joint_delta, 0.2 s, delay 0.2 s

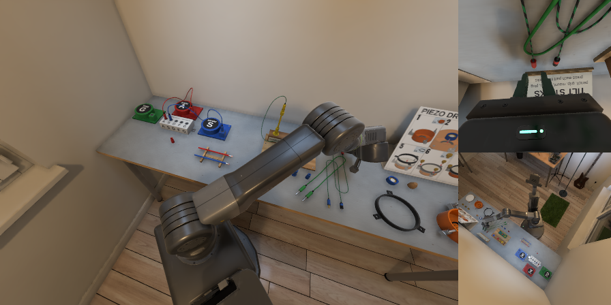R joints 95 73 36 46 47 107, 64 -820 42, 48 -52 -70, 73 68 0, 26. Torso joints 455. Base. Head -30 52. Camera -106 -41 689, 54 -30 -79, -50 -87 0

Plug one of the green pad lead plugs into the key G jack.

R500520497510485489499 B500500500
